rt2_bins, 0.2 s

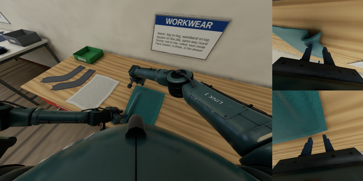R 637 -32 866, 38 -20 -90, 45 89 -1, 35. L 374 84 852, 44 -52 -73, 66 74 -12, 35. Base. Head 0 50. Camera 106 0 1408, 64 0 -77, 0 -100 0

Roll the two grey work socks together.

0 128 128 128 128 128 128 174 128 129 128 128 128 128 173 128 128 128 128 128
